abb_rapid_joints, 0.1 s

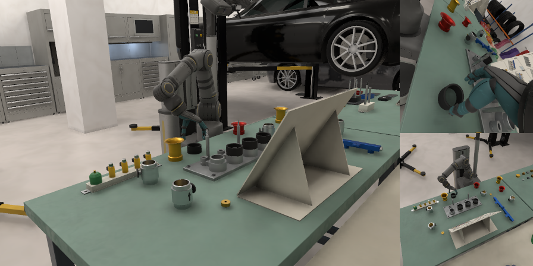R joints 59 13 -15 102 33 89 -133, 235 -278 63, 0 -1 -100, 63 78 0, 66, tips 13 0 105, 18 78 106, 4 79 105. Torso joints 429. Base. Camera 1095 -1092 419, -68 67 -28, 71 70 -4
MoveAbsJ [58.9,12.6,-14.9,102.1,32.8,89.2,-132.6], vmax, fine, tool0;
g_MoveTo 66.2;
Set_thumb [12.7,0.0,104.7];
Set_index [17.8,78.4,105.8];
Set_middle [3.6,79.1,105.2];
Set_torso [428.8];
Set_base [0.0,0.0,0.0];

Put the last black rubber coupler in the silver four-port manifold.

MoveAbsJ [59.2,13.0,-15.1,102.6,32.6,88.8,-132.9], vmax, fine, tool0;
g_MoveTo 66.3;
Set_thumb [12.7,-0.1,104.7];
Set_index [17.8,78.6,105.8];
Set_middle [3.6,79.5,105.2];
Set_base [0.2,0.1,0.0];
